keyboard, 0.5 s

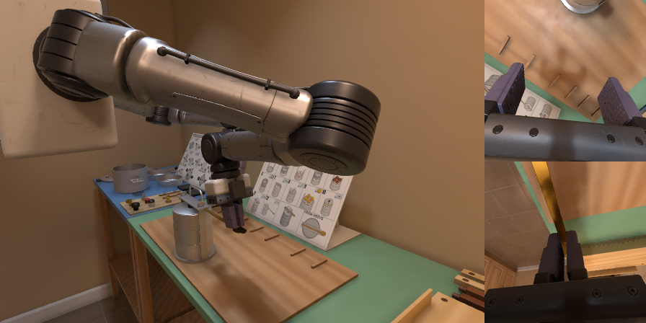R -26 275 617, 14 97 -20, 83 0 56, 8. L -57 236 961, -14 95 -29, -90 0 43, 93. Base. Camera 1331, -1 21 98, 100 3 0

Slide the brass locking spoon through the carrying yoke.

R> a13 w18 x8 L> x1
